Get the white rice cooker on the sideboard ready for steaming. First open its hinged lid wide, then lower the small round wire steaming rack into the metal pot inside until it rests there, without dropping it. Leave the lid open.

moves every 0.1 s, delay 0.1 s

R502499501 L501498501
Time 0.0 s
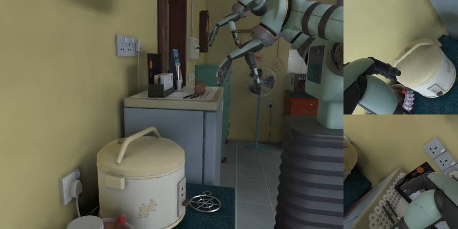C512 R550488520500600500402500521081t513490603i518589604m503590605e601443585 L546517437500600500598500478080t513510603i518411604m503411605e613496377

L497496503500501502500t500494501i500506501m500506500
L491494505499502505500t500489501i500511501m500512500
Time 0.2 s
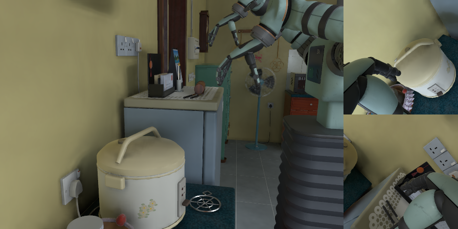C512 R550488520500600500402500521081t513490603i518589604m503590605e601443585 L546517437500600500598500478080t513510603i518411604m503411605e613496377

L484491508498504509500t500488501i500512501m500512500
L477488511497505512500t500496500i500502500m500499500
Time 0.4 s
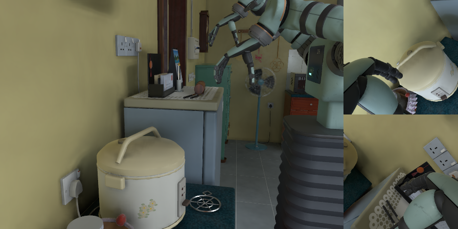C512 R550488520500600500402500521081t513490603i518589604m503590605e601443585 L543516439495600499597505476070t513502605i518420606m504419605e612495377

L472487513497506514500t500487500i500507500m500503500e484498505
L469487514497507516500t500498500i500501500e480509506
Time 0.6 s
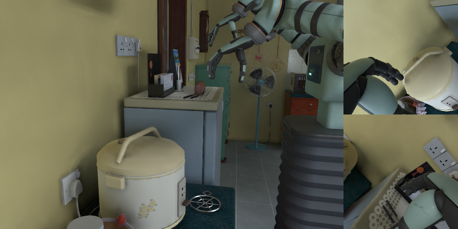C512 R550488520500600500402500522081t513490603i518589604m503590605e601443585 L537513441486599497595513472065t513499605i518422606m503419605e609493378

R501498501 L469488514496507516500t500498500i500503500e477518507
Re500501500 L469488513496507516500t500497500i500501500m500501500e476523509
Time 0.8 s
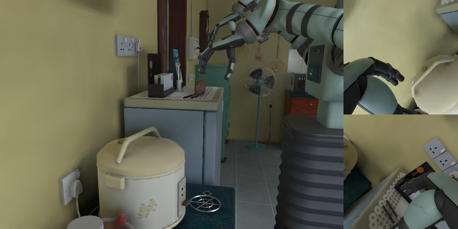C512 R550488520500600500402500522081t513490603i518589604m503590605e601443585 L529511444474596496591523466057t513494605i518425606m504423605e605494380

L469488514497507516500t501481498i500511500m500505500
L468488514497507517500t500501500i500501500m500503500
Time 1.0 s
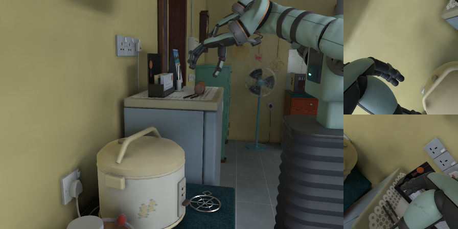C512 R550488520500600500402500521081t513490603i518589604m503590605e601443585 L522508446463593495586532461054t513492605i518426606m504424605e600498382

L468489514497507517500
L468490514497507516500
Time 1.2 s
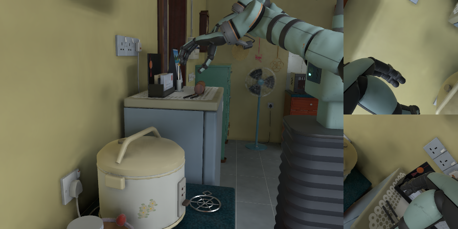C512 R550488520500600500402500522081t513490603i518589604m503590605e601443585 L514506449452587496579542456047t513488605i518430606m504427605e595504385

L470490514497507516500
L472491513497506515500
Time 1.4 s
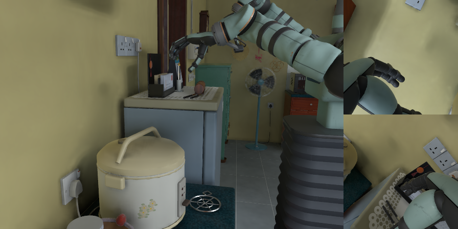C512 R550488520500600500402500522081t513490603i518589604m503590605e601443585 L506504453442581497572549451054t513494605i518427606m504427605e590509388

L475493511497505513500
L479494509498505511500
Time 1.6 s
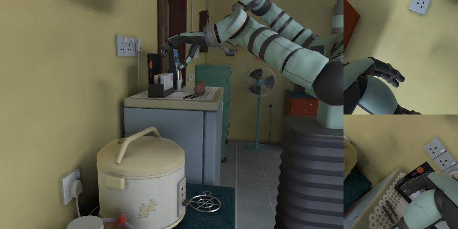C512 R550488520500600500402500522081t513490603i518589604m503590605e601443585 L500502455434575498564555447055t513495605i518427606m504427605e586513391

L484495507498503508500
L487495506499502505500
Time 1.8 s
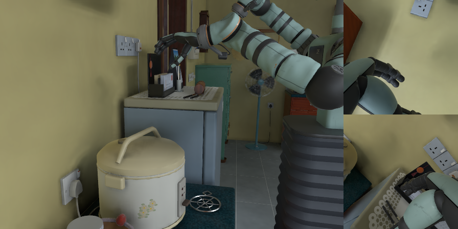C512 R550488520500600500402500522081t513490603i518589604m503590605e601443585 L495501457428570499558559444055t513495605i518427606m504427605e584516394

L492496505500501503500
hold
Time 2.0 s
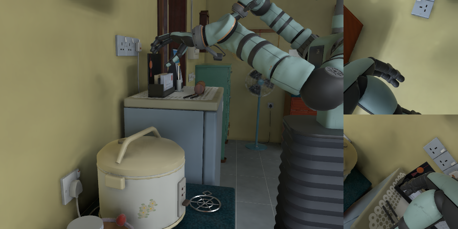C512 R550488520500600500402500522081t513490603i518589604m503590605e601443585 L492501458427568500556560443055t513495605i518427606m504427605e582517396

hold
hold
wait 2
